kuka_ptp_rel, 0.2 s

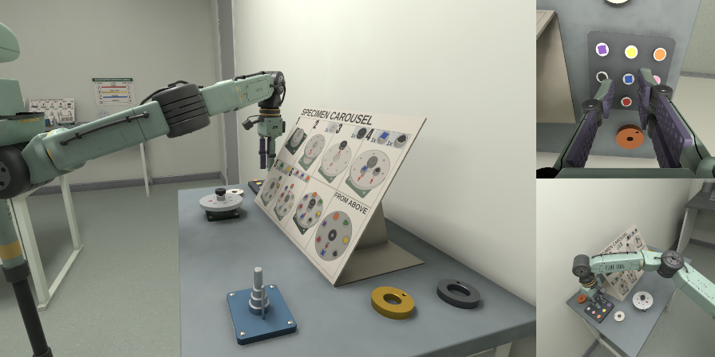R joints 19 107 -89 66 107 -99 44, 819 162 85, -3 0 -100, -8 100 0, 27. Torso joints 568. Base. Camera 548 -728 308, 28 92 -28, 96 -29 -1

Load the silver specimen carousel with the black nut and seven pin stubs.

PTP_REL {A1 0.14, A2 -1.76, A3 -0.44, A4 1.17, A5 -1.64, A6 1.69, A7 0.60}
